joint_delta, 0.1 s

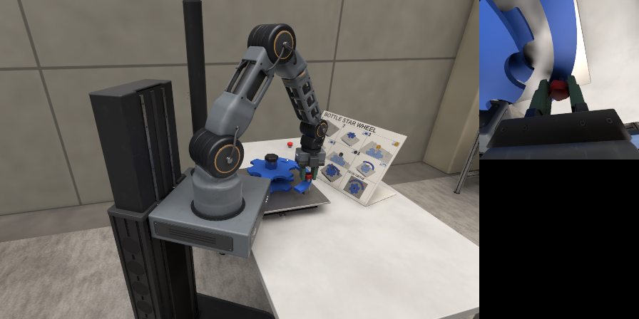R joints -52 28 120 0 32 122, 298 308 129, 0 0 -100, 93 36 0, 30. Torso joints 578. Base. Camera 306 -607 607, -26 87 -42, 96 29 0

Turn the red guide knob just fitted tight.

R500502500499499781490 B500500500
